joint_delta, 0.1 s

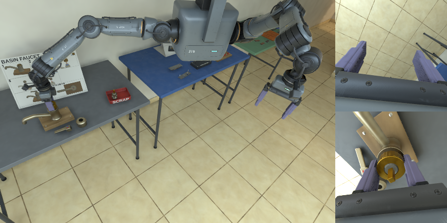R joints 15 97 -76 52 -40 39 -34, 114 -854 125, 0 0 -100, -99 -14 0, 49. L joints 131 -2 -135 54 -75 62 -84, 602 81 494, 0 -9 -100, -68 -73 6, 94. Torso joints 647. Base. Camera 1046 -470 993, -67 22 -71, 20 97 11

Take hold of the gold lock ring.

R567499451498485489751490 L500501501501500499500500 B500500500
